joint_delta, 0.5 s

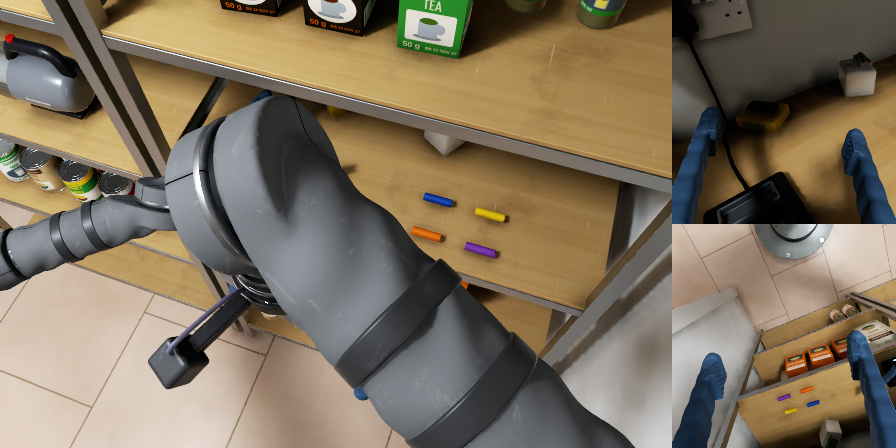R joints 121 38 -86 112 -103 127 -146, 395 -130 1208, 0 0 -100, 0 100 0, 124. L joints 33 33 -44 96 0 -39 -133, 739 171 933, 96 -21 -20, -26 -91 -32, 124. Camera 280 -268 1722, 39 30 -87, 55 -83 -4

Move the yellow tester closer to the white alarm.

R499500501500501500500500 L702361477170804390440500
